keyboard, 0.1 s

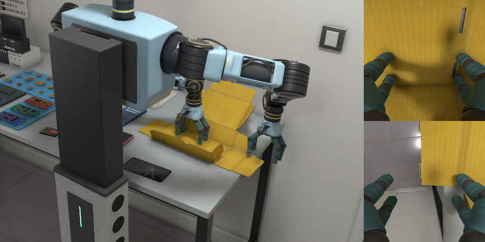R 341 950 1450, -8 99 -13, -82 1 57, 86, tips 19 -51 131, 19 51 131, -19 51 131, -19 -51 131. L 82 969 1592, 0 100 0, -80 0 60, 89, tips 18 53 132, 19 -52 131, -19 -53 131, -19 53 131. Base. Camera 986, 2 50 87, 100 -5 0

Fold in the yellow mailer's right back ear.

R> a2 f1 w6 k1 j1 L> z3
